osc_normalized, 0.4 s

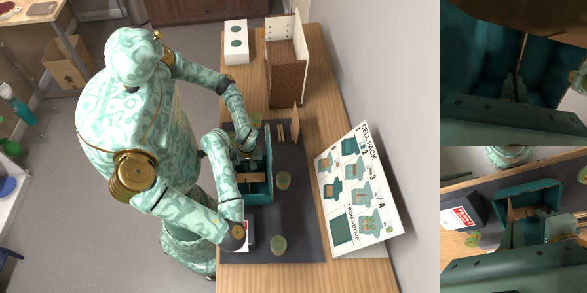R 279 -61 184, 20 -1 -98, 0 100 -1, 2. L 335 18 77, 0 -8 -100, -100 0 0, 6. Base. Camera 351 -621 1158, -10 57 -81, 99 1 -12

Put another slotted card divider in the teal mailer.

[0.018, 0.201, 0.009, 0.008, 0.003, 0.011, 1.00, 0.000, 0.018, -0.004, -0.512, -0.004, -0.001, 0.86, 0.000, 0.000, 0.000]
